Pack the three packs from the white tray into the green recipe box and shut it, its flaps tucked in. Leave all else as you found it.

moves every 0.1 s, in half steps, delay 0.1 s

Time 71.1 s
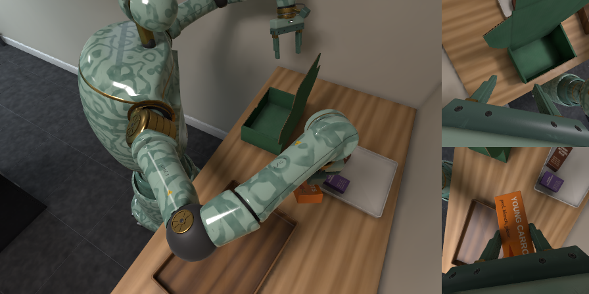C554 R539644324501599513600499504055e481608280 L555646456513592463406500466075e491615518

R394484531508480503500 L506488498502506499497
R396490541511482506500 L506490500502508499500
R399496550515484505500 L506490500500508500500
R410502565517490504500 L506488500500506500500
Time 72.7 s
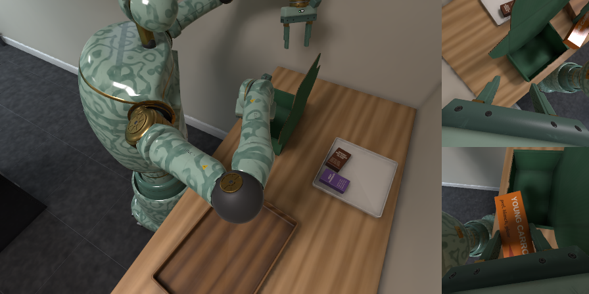C554 R522661393510589544597500476055e504604298 L561637455505593463401500487062e497607508

R557538585509530494500 L504490500500506500497
R556540581509530496500e554510584 L502490499
R553544576507528497500 L501492497500504500500
R544554564505522496500 L502494499500504500500
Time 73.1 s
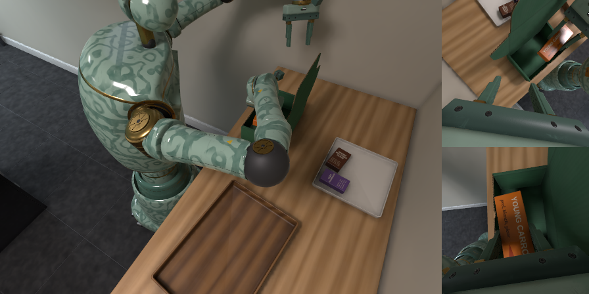C554 R533669409520587545591500458055e514605312 L562635455504593463401500490059e497605506

R534564549505516496500 L502496499
R519568527503510497500 L502494499502502499500
R504568509 L501494497502504499500
R498560501 L499494498
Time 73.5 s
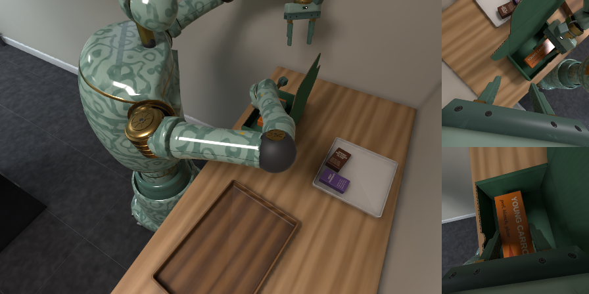C554 R539683417527586544586500449055e521613324 L562634455503593463400500492059e498604504

R498550501 L500496500500502500500
R498542501
R499534498e503518503
R499524498e502512506
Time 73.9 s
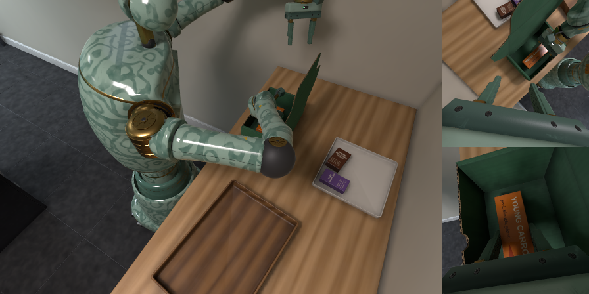C554 R539695417527586544586500449055e523622326 L563634455502593463400500493059e498604503

R499520498500500500511e501512504
hold
R501516502
hold
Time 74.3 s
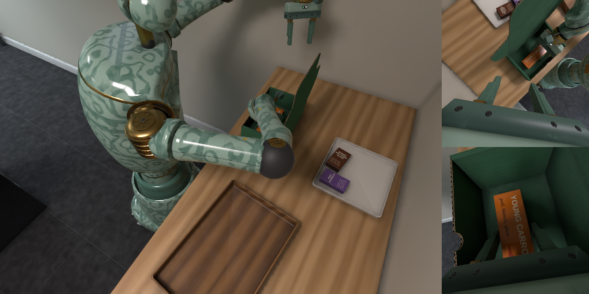C554 R539696417527585545586500449064e523623326 L562634455502593463400500493059e498604503

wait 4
L503498501
hold
L503500501
hold
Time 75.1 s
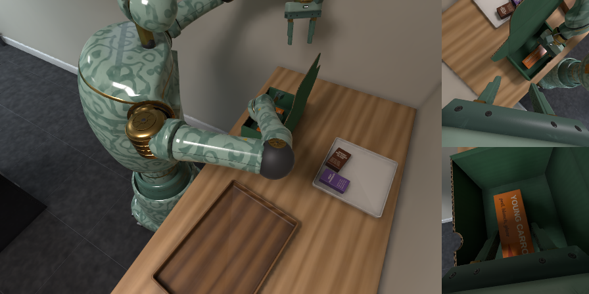C554 R539696417527585545586500449064e523623325 L563633455502593463400500493059e498604503

hold
R501486502
R501456502 L501500502
R501418502
R493400494
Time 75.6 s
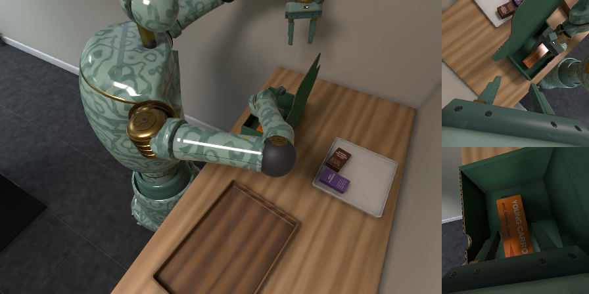C554 R540690417527586544586500449066e522620325 L563634455502593463400500493059e498604503

R474408472495494504500e478432470
R454424449491488506500
R442438435490486506500
R437446426488484507500
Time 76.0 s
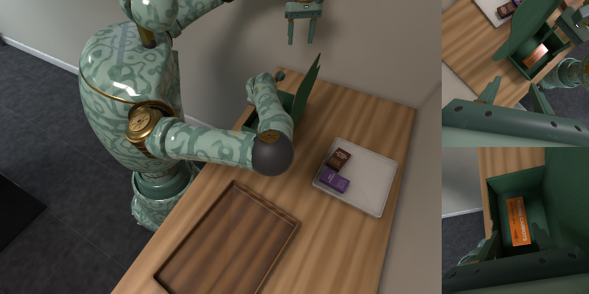C554 R531669408522588542589500455066e515604315 L563634455502593463400500493059e498604503

R437452422486484508500
R440458418486486508500
R450466410487488505500
R461476401489492504500
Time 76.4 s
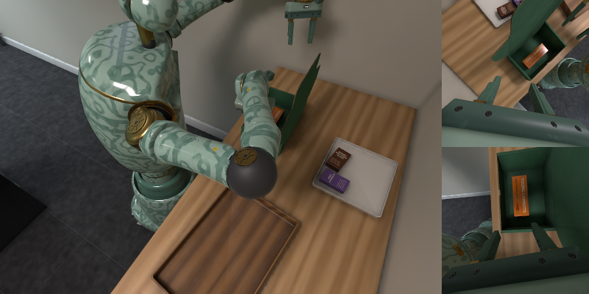C554 R519660389514593535593499464066e503600299 L563634455502593463400500493059e498604503

R480488394491498506500e420518417
R498500391495504504500e416536423
R515512395498508501500e417550431
R532522401500512500500
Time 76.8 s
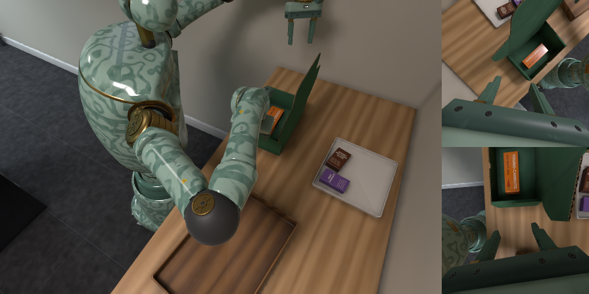C554 R517659369513594532593500463066e489605285 L563633455502593463400500493059e498604503

R554526414500516500500
R573528428502518499500
R589526452501518497500
R600524476501518497500
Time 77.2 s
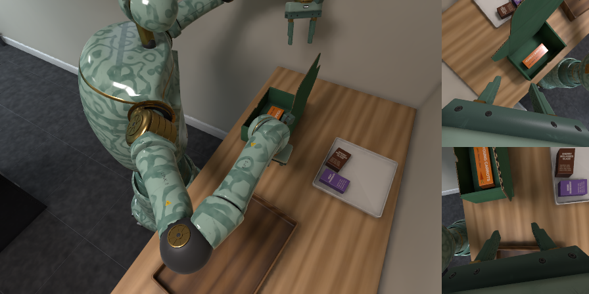C554 R533665351518593533587500451066e478615277 L563633455502593463400500493059e498604503

R606520497503518497500
R608516512503516497500e565478541
R606514523502514495500e571476550
R604512530502514495503
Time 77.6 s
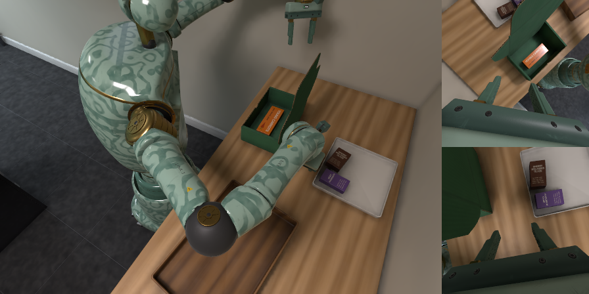C554 R556669353523592532581501442066e492611286 L563634455502593463400500493059e498604503

R602514535502514495500
R602518535502514495500
R598526537502512495500
R592532537502510495500
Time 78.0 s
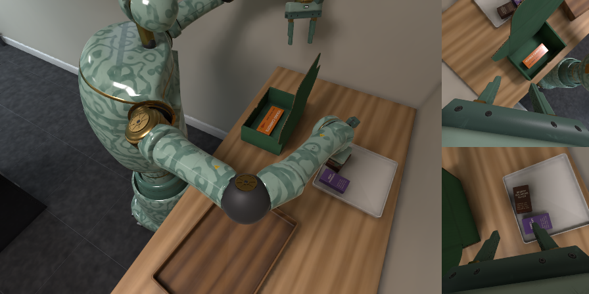C554 R579673361527591532575500434069e507611300 L563634455502593463400500493059e498604503

R568536531503508497500
R543536522
R521522511
hold
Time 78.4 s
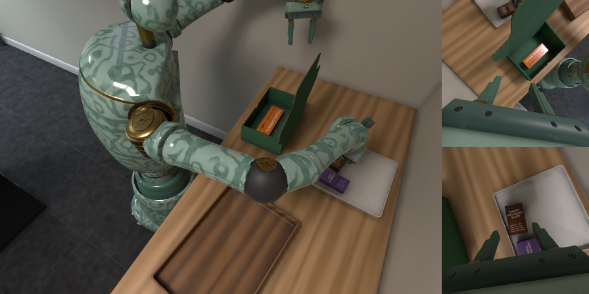C554 R589680366529590532573501432069e515616309 L563634455502593463400500493059e498604503

hold
R498500501499502498500
R500500500
hold
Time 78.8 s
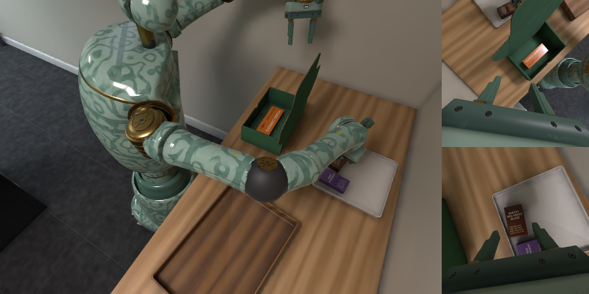C554 R590680366530590531572500431069e515616309 L563634455502593463400500493059e498604503

hold
hold
R507518506
R514536514
R517542517
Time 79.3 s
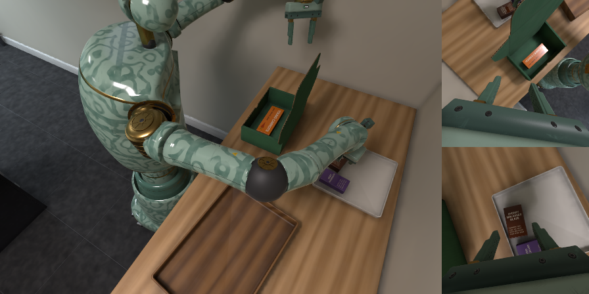C554 R591683367530590531572500431069e516618311 L563633455502593463400500493059e498604503

R515540516
R509534512
R506526509
R504512505
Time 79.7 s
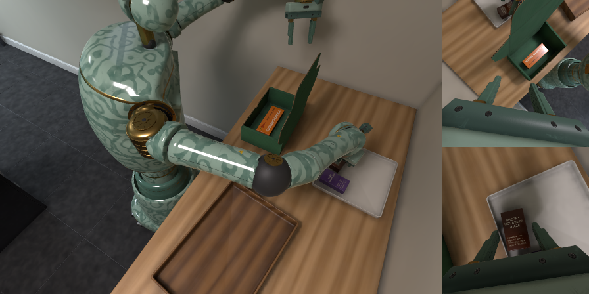C554 R594692370530590531572500431069e519623316 L563634455502593463400500493059e498604503

hold
hold
R499500498500500500460
R499500498500500500460
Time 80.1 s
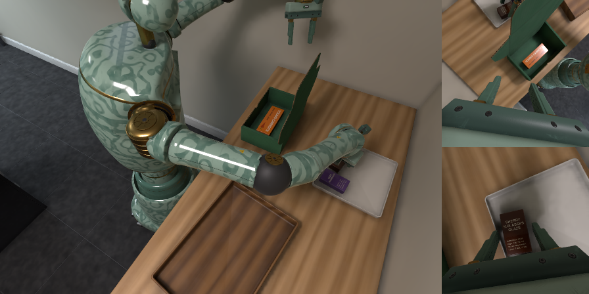C554 R594693371530590531572500431069e519624316 L563634455502593463400500493059e498604503

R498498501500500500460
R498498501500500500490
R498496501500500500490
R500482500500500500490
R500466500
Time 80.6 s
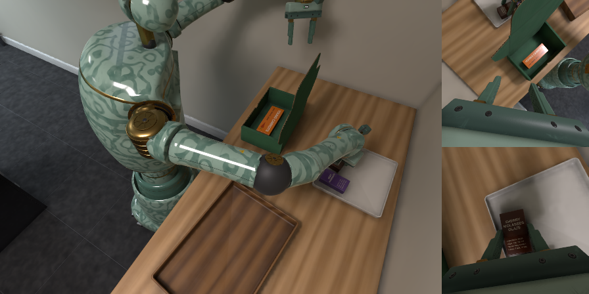C554 R594692371530590531572500431049e519623316 L563634455502593463400500493059e498604503

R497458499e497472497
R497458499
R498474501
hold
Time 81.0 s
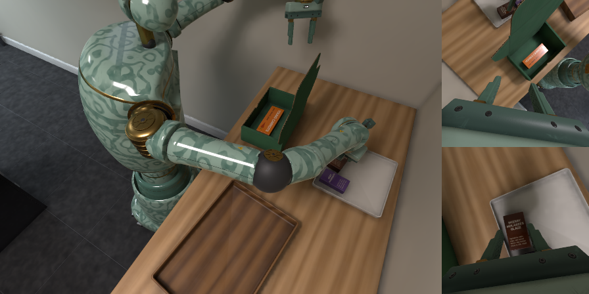C554 R594684371530590531572500431050e518618315 L563633455502593463400500493059e498604503

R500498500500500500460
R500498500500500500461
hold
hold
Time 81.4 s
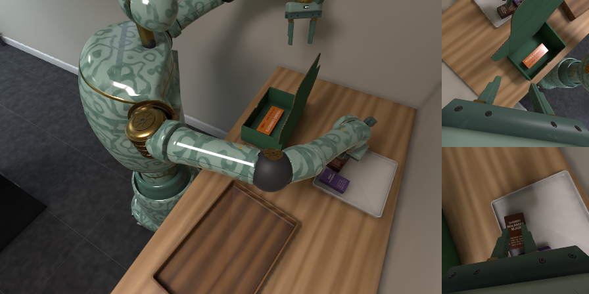C554 R594684371530590531572500431000e518618316 L563634455502593463400500493059e498604503

R500498500500500500540
R498498501500500500540
R498498501500500500540
R499498498500500500537
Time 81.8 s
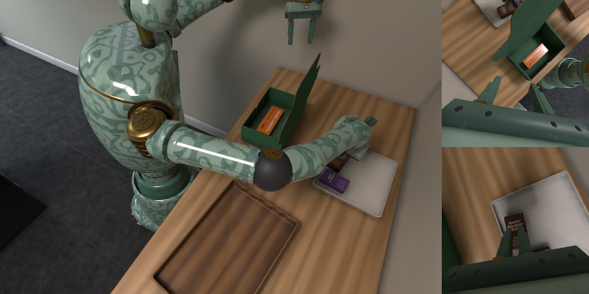C554 R594684371530590531572500431040e519618316 L563634455502593463400500493059e498604503

hold
hold
R498500501
hold
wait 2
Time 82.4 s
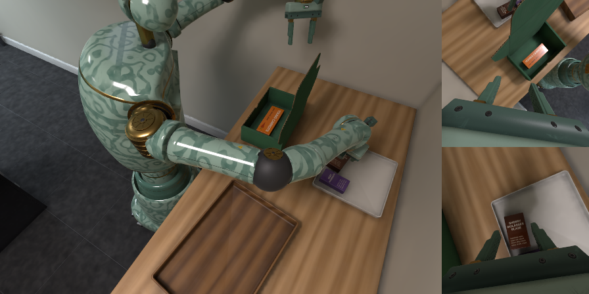C554 R594684371530590531572500431065e519618316 L563634455502593463400500493059e498604503

hold
hold
R497496499
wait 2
R498502501500500500494
R501516502
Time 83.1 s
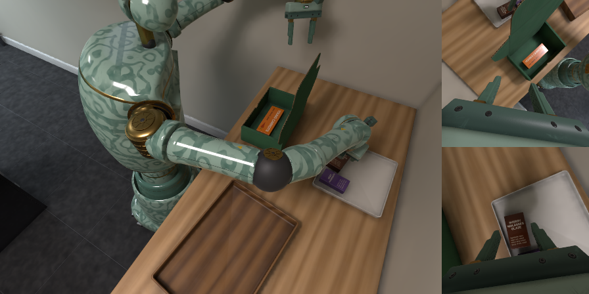C554 R594684371530590531572500431065e518618315 L563634455502593463400500493059e498604503

R503530503500498500500
R506534504
R507532506
R505528507
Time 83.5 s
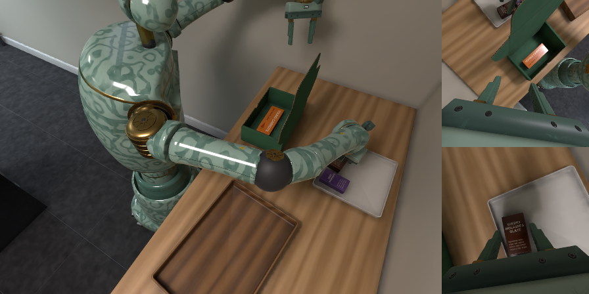C554 R595690371529590532573500432059e519621317 L563634455502593463400500493059e498604503

R504522505
R501512504
hold
hold
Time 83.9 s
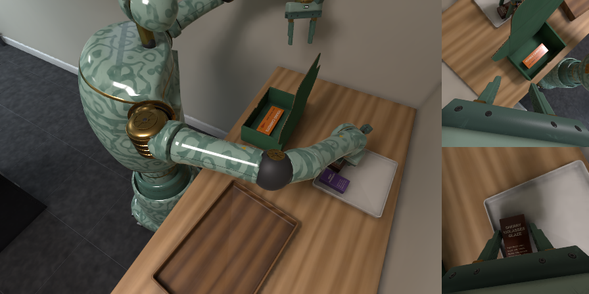C554 R596694372529590532573500432059e520625320 L563634455502593463400500493059e498604503

R498498501499500498460
R499498498500500500460
R499498498500500500490
R498498501500500500490
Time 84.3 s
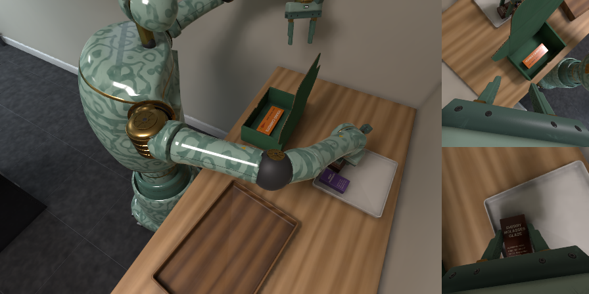C554 R596694372529590532573500432049e520625319 L563634455502593463400500493059e498604503

R498496501500500500490
R500484500
R500468500
R498458501
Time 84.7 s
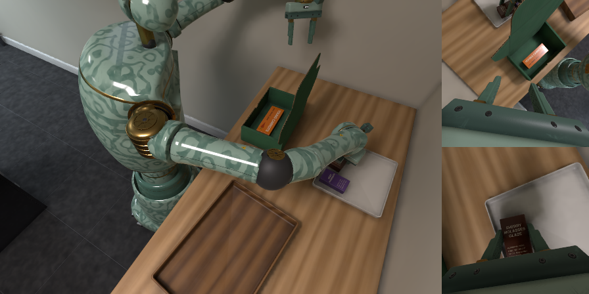C554 R596692372529590531573500432049e520624319 L563634455502593463400500493059e498604503

R497458499
R499472498
hold
hold
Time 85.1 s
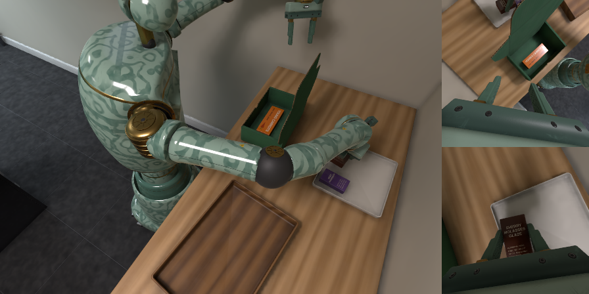C554 R596685372529590531573500432049e520620318 L563634455502593463400500493059e498604503

R498498501
R496494500
R487474490
R475452480500504500500
R456438466499506503500
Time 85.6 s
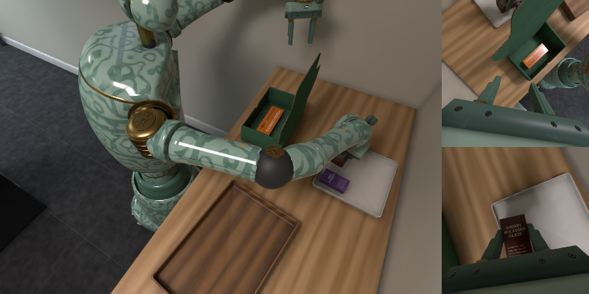C554 R595683371530590531573500432049e519618317 L563634455502593463400500493059e498604503

R441434452499508503500
R431436445499510503500
R428442442497510503500
R425444446498510505500
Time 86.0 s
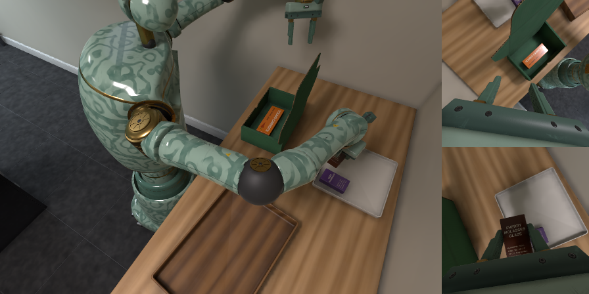C554 R582668360531591528568500426049e506608299 L563634455502593463400500493059e498604503

R422448449498510505500e438474445
R416450456498510505500
R410452462498508505500
R404458475496506506500
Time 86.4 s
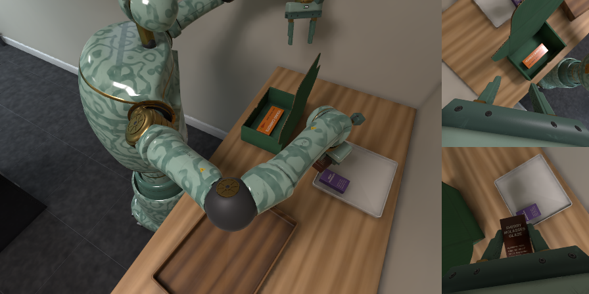C554 R564657350531592525562500421049e491605287 L563634455502593463400500493059e498604503

R400464486496504506500
R398470497496504506500
R396476509498502505500
R397480521498500505500
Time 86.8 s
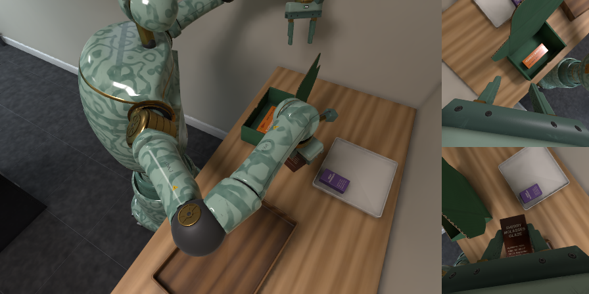C554 R545650347530593522559500419049e482606281 L563634455502593463400500493059e498604503

R399484533498498505500
R409492553498494505500
R424500570500492504500
R453510587499488503500
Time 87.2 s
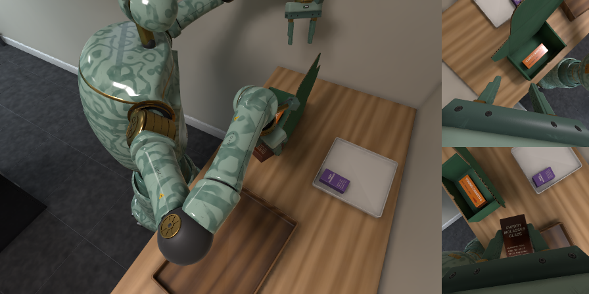C554 R522647357528594520561499421049e481604280 L563634455502593463400500493059e498604503

R479516599500486500500
R504522604504486499500
R523524603506486498500
R534524598506484498500e573482581
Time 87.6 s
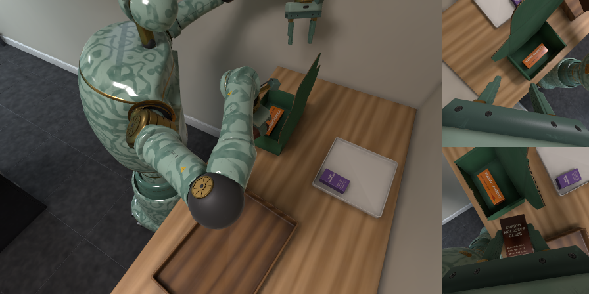C554 R519651375526594522567499426049e493596291 L563634455502593463400500493059e498604503

R542524595505484496500e564488582
R547526593505486496500
R551528592505486496500
R553528591507486495500
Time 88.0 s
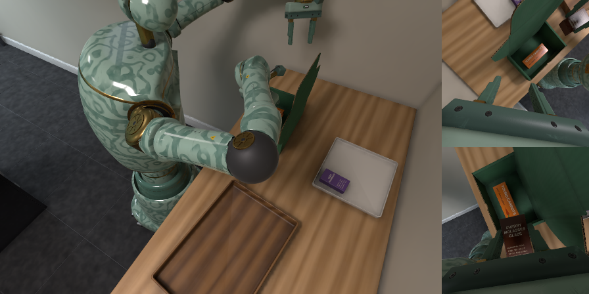C554 R528657396525593527575500434049e508594310 L563634455502593463400500493059e498604503

R550528590507486495500
R549532586505486496500
R548536584505488496500
R545542581505488496500
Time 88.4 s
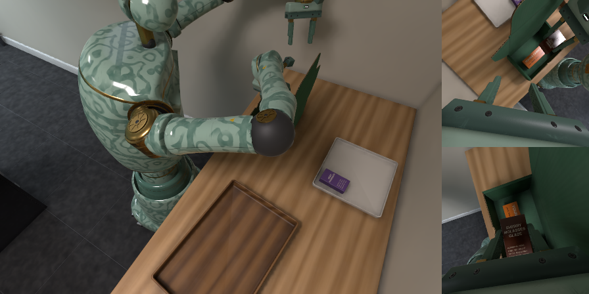C554 R541664417523591533582500443049e520601331 L563634455502593463400500493059e498604503

R539548571505490496500
R523560542504494499500
R508568516e511536522
R499562503
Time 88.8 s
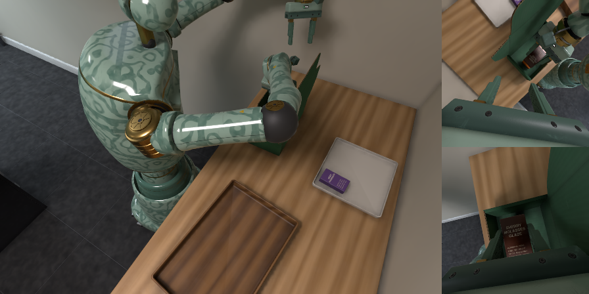C554 R548677429522590537585500448049e524610341 L563634455502593463400500493059e498604503

R498550501
R498536501
R498526501500498500512
hold
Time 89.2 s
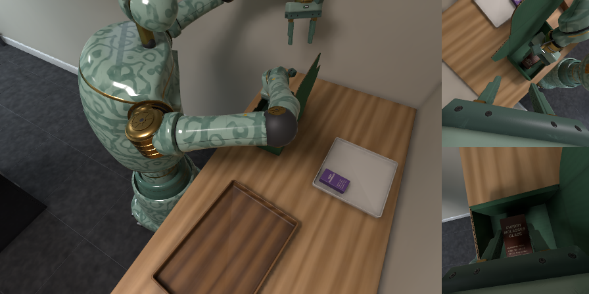C554 R548686430522590537585500448049e525614342 L563634455502593463400500493059e498604503

R497502499
hold
hold
R500500500
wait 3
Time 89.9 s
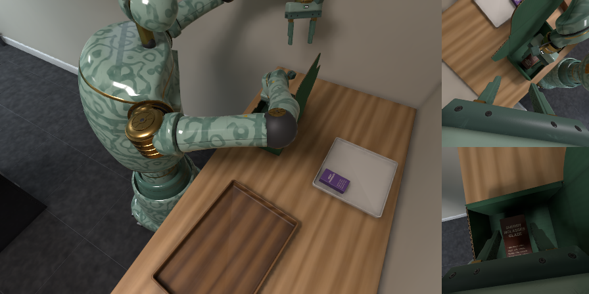C554 R548688430522590537586500449061e525615342 L563634455502593463400500493059e498604503

R497470499
R497442497499502498500
R492424484500504500500
R481420467498508501500
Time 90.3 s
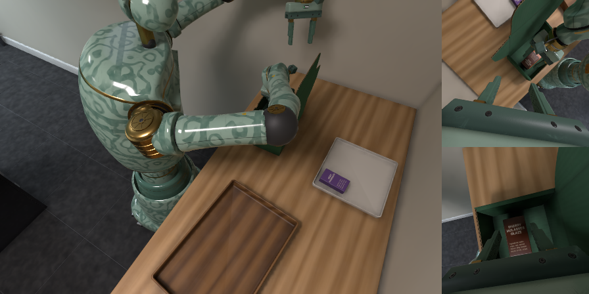C554 R547677428523590537585500447061e524609339 L563634455502593463400500493059e498604503

R467430442496514501500
R457446422497518503500
R451456414497520503500
R450460410495522504500
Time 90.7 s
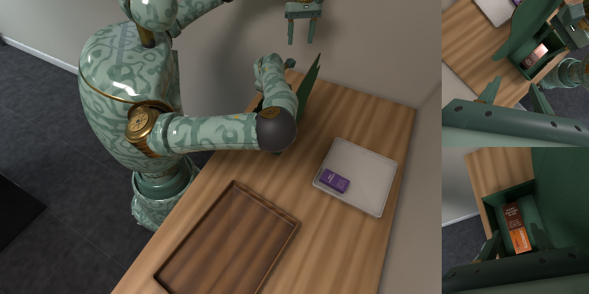C554 R540666415526591533579500439061e520601329 L563634455502593463400500493059e498604503

R450462410495522504500e457468429
R450464410495522504500e452472427
R451466408496524506500e445476425
R456466405496526506503e440484423
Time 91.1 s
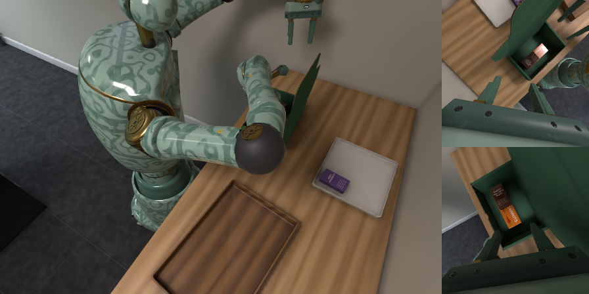C554 R529657396529592526568500426061e510595312 L563634455502593463400500493059e498604503

R463466401497530503500
R471466400497532503500
R483470401497534503500
R495474405498536501500
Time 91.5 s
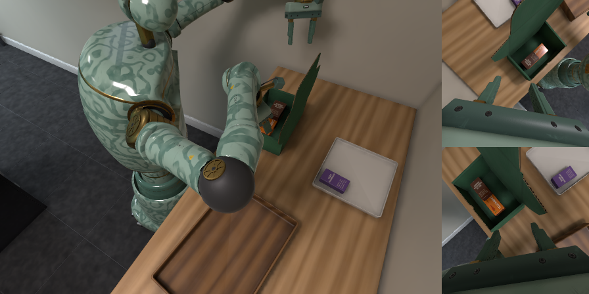C554 R522649372533593518546501411064e492595291 L563634455502593463400500493059e498604503

R509478413498538501500
R522482420497538499500
R535488430499538498500
R542494438499538496500
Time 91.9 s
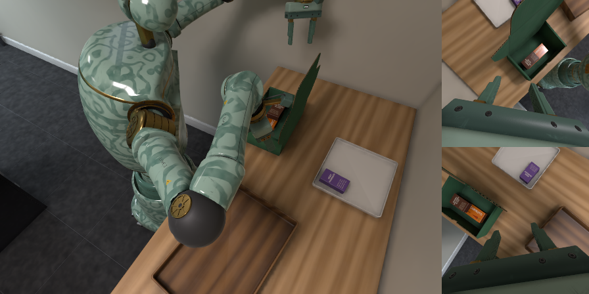C554 R525645356537593509523501403064e483600283 L563634455502593463400500493059e498604503

R549502449499538496500
R554508457499536496500
R559518470497536497500
R564526483497538497503
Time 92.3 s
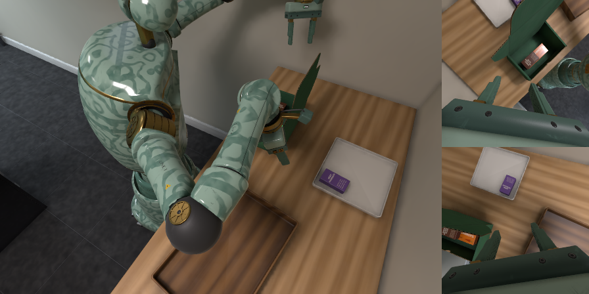C554 R538647345540592497493500400064e484602283 L563634455502593463400500493059e498604503

R570536498499538496500
R575546509499536496500
R579554521499534498500
R578560530499534498500
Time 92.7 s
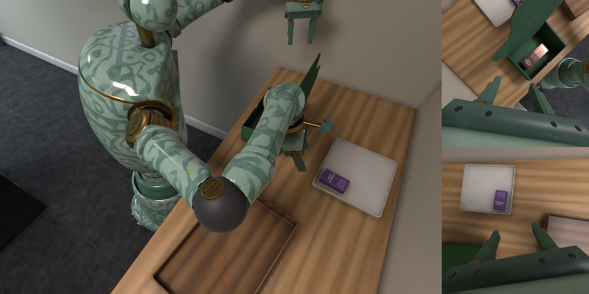C554 R554657347538591486466500406067e497601292 L563634455502593463400500493059e498604503

R576564535499532496500
R575566533499528496500
R572570530501526497500
R567572523501524497500
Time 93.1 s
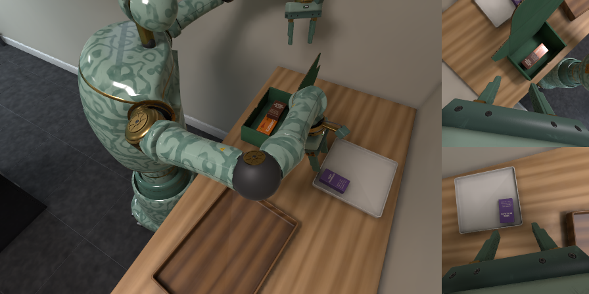C554 R569669353535591478447499415067e509604304 L563634455502593463400500493059e498604503

R552564512499516498500
R533550502499508498500
R514528499
hold
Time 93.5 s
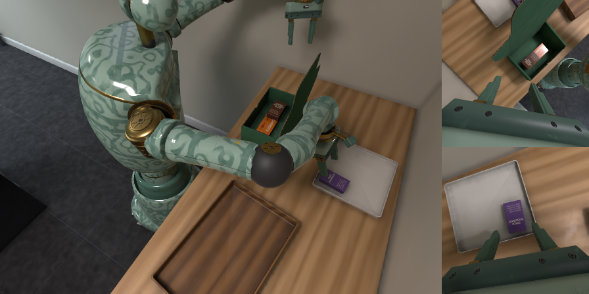C554 R579682355532591474438499421067e517612315 L563634455502593463400500493059e498604503

R500500500
hold
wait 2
R506518493
R515538488
